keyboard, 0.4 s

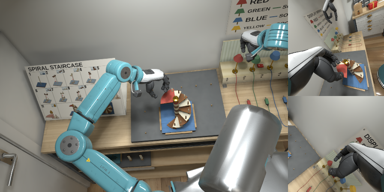R 261 812 612, 0 100 0, -24 0 97, 16, tips 15 25 124, 15 69 125, 7 44 74. L -66 885 522, 13 98 -17, -79 0 -62, 29, tips 15 -25 124, 23 -69 125, 6 -69 125. Base. Camera 1953, -12 86 49, 99 14 0

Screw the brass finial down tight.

R> x1 L> a22 r7 k2 q27 l4
